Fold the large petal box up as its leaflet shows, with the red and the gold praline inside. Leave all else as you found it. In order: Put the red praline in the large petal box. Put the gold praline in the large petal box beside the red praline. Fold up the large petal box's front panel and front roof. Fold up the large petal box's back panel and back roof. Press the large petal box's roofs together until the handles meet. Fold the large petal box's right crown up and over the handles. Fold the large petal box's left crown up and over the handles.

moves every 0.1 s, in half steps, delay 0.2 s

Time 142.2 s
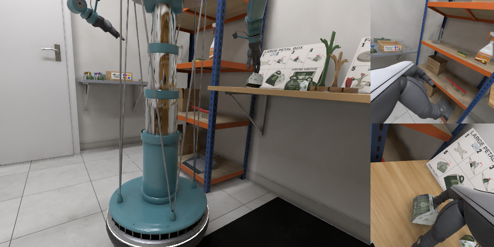C512 R588476502496600492561509579096t515488623i516604624m504608625e557397422 L414442512581557510512500401034t515487624i515420626m507456574e350364444

R498510497m502495501
R499512496502500499500m503496500
R499512496502500499500m503499499
R498510497502500499500m503501499
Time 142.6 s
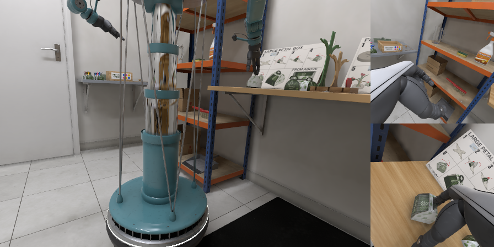C512 R588478501497600495561506579096t515488623i516603625m504605626e556398421 L414442512581557510512500401034t515487624i515420626m507456574e350364444

Rm503502499
R499506498500500500500m502502499
Rm502502500
Rm501501500
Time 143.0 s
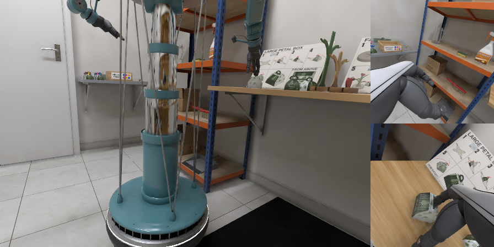C512 R588479501498600497561504579096t515488623i517605624m505607625e554398421 L414442512581557510512500401034t515487624i515420626m507456574e350364444

Rm501500501
Rm500498502
Rm501508498
hold
Rm502508498
Rm501507498
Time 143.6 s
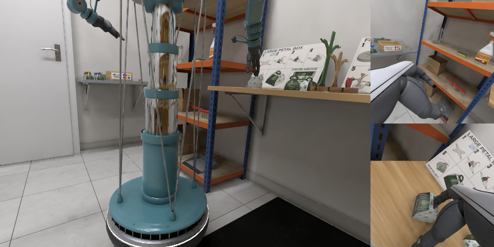C512 R588479501499600497561503579096t515488623i516605624m504611625e554398421 L414442512581557510512500401034t515487624i515420626m507456574e350364444

Rm500507497
Rm499507497
Rm499507497
Rm500506498
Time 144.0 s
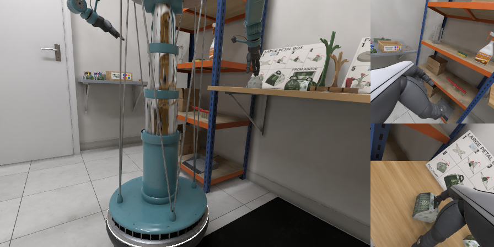C512 R588480501499600497561503579096t515488623i515606624m505622621e554398421 L414442512581557510512500401034t515487624i515420626m507456574e350364444

Rm500505498
Rm500504499
Rm500503499
Ri499500500m500503499
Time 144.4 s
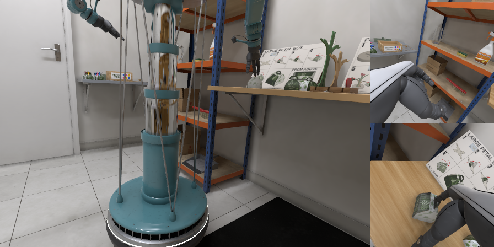C512 R588480501499600497561503579096t515488623i515606624m505631618e554398421 L414442512581557510512500401034t515487624i515420626m507456574e350364444

Rm500503499
hold
R499502498m500503499
Ri499500500
R497502499m500502499e512498499
R496500501i499500500e513496498
R496494501
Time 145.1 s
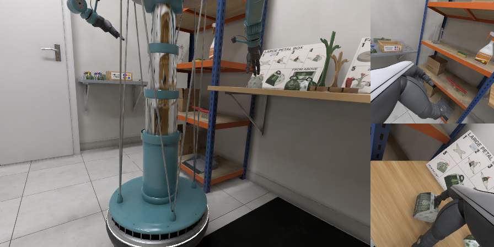C512 R587480501499600497561503579096t515488623i514607623m505634617e555398421 L414442512581557510512500401034t515487624i515420626m507456574e350364444

R497484502
R497474502
R498460501m499500500
R500448500
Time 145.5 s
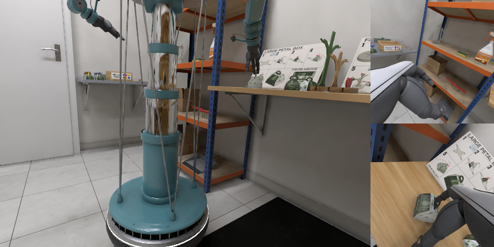C512 R586475501498600496561504579096t515488623i514606623m505635616e556397419 L414442512581557510512500401034t515487624i515420626m507456574e350364444

R500442493502498499500
R496444479508496497500
R493452457516492492500e495458431
R488462431524486486500e478440412
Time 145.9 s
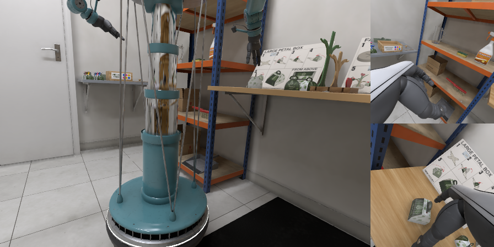C512 R586464498500600500560500580096t515488623i514606623m504635616e557393413 L414442513581557510512500401034t515487624i515420626m507456574e350364444

R483468416528482484500
R481472410529480483500
R484474417527482482500
R488480434522486486500
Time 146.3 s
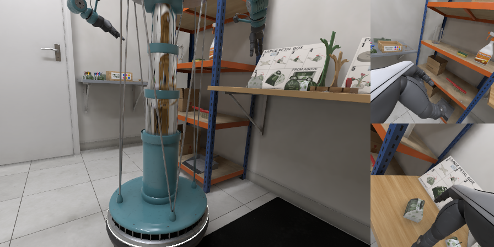C512 R583456481511597521547477585096t515488623i514606623m504635616e549379394 L414442512581557510512500401034t515487624i515420626m507456574e350364444

R493488457515490490500
R497496481
hold
hold
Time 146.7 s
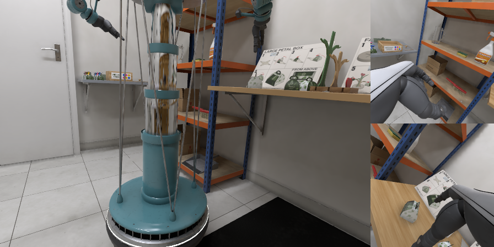C512 R582454474515594530541466585096t515488623i514606623m504635616e541373388 L414442512581557510512500401034t515487624i515420626m507456574e350364444

hold
Lt500502500i500498500
Lt500508500i500492500
Lt500513500i500487500
Lt500517500i500483500
Lt500518499i500483498
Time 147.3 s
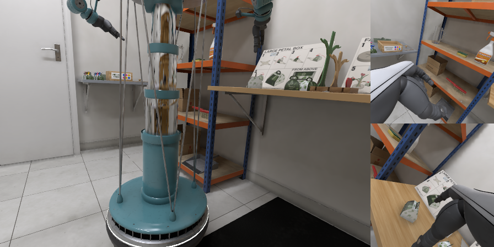C512 R582454474515594530541466585096t515488623i514606623m504635616e541373388 L414442512581557510512500401044t515493624i515413626m507456574e350364444

Lt501514499i501488498
hold
hold
Li500498499
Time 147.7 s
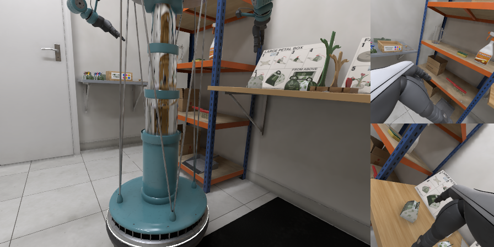C512 R582454474515594530541466585096t515488623i514606623m504635616e541373388 L414442512581557510512500401071t515512623i516396624m507456574e350364444

hold
hold
hold
hold
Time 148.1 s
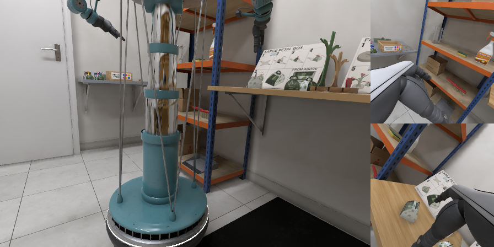C512 R582454474515594530541466585096t515488623i514606623m504635616e541373388 L414442512581557510512500401070t516512623i516398625m507456574e350364444

hold
hold
hold
hold
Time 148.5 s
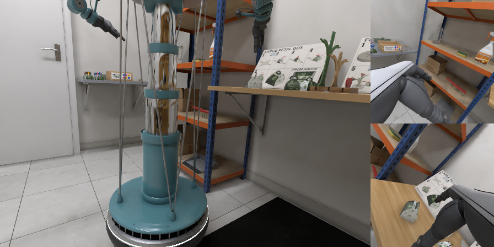C512 R582454474515594530541466585096t515488623i514606623m504635616e541373388 L414442512581557510512500401070t516512623i516398625m507456574e350364444

hold
hold
hold
hold
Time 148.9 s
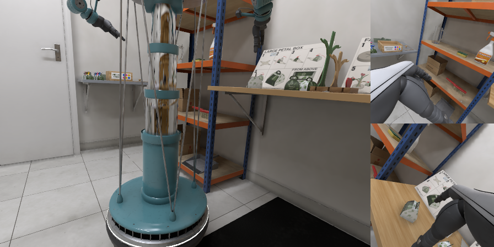C512 R582454474515594530541466585096t515488623i514606623m504635616e541373388 L414442512581557510512500401070t516512623i516398625m507456574e350364444

done
